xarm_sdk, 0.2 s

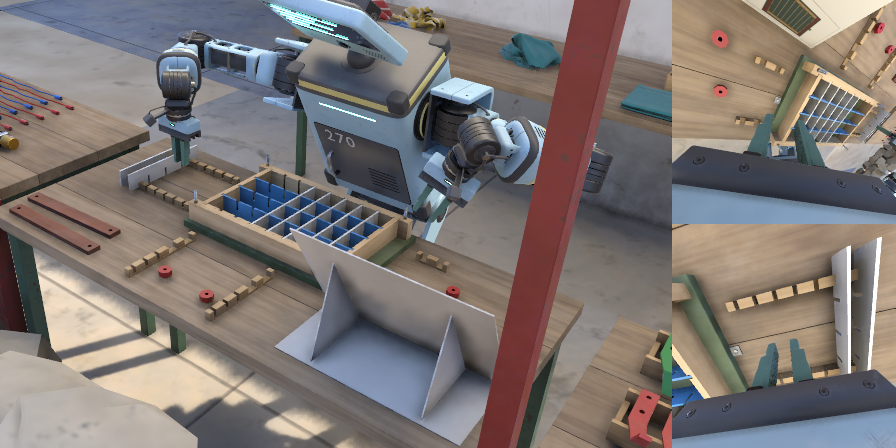R 353 -400 82, 0 1 -100, -1 -100 -1, 18. L 369 347 208, 0 -43 -90, 19 -88 43, 30. Base. Camera 1591 933 960, -72 -47 -51, -58 81 5
right.set_servo_cartesian([353.4, -399.7, 81.5, -179.7, 0.3, -0.4])
right.set_gripper_position(138)
left.set_servo_cartesian([369.2, 347.4, 208.1, 154.6, 4.8, 10.2])
left.set_gripper_position(235)
base.move(0.0, 0.0, 0.0)

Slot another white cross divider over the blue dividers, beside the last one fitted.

right.set_servo_cartesian([353.5, -454.6, 81.6, -180.1, 0.0, -0.3])
left.set_servo_cartesian([369.4, 347.5, 207.9, 154.7, 4.8, 10.2])
base.move(0.0, -0.1, 0.0)
